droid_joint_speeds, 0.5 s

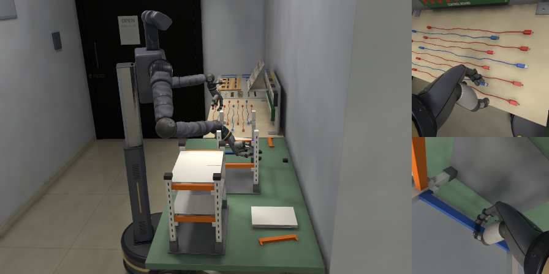R joints -10 54 -22 114 -7 -56 -107, 487 -422 155, 94 -35 -4, -5 -2 -100, 15, tips 15 30 124, 23 61 126, 7 60 125, -10 43 56, -22 42 51. L joints 13 50 -12 92 50 -82 41, 479 408 136, -31 -33 -89, -80 -41 43, 40, tips 15 -19 125, 24 -74 126, 6 -75 125, -10 -40 66, -22 -39 60. Torso joints 859. Base. Camera -50 -2094 903, 16 92 -36, 98 -19 -4

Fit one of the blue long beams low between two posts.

[0.01, -0.02, -0.02, -0.05, -0.01, 0.03, 0.00, 1.00, 0.000, 0.000, 0.000, 0.000, 0.000, 0.000, 0.000, 0.000, 0.000, 0.000, 0.000, 0.000, 0.000, 0.000, 0.000, 0.00, 0.00, 0.00, 0.00, 0.00, 0.00, 0.00, 0.58, 0.000, 0.000, 0.000, 0.000, 0.000, 0.000, 0.000, 0.000, 0.000, 0.000, 0.000, 0.000, 0.000, 0.000, 0.000, 0.000, 0.000, 0.000, 0.000]
